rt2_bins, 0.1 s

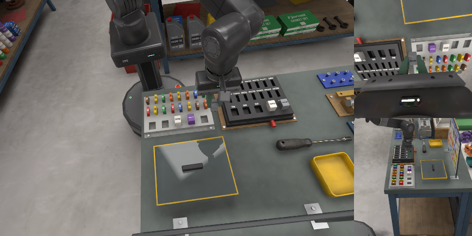R 613 222 110, 0 -1 -100, -12 -99 1, 21. Base. Camera 926 81 588, -52 3 -86, 21 97 -9

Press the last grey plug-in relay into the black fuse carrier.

0 130 147 128 128 128 128 255 128 128 128
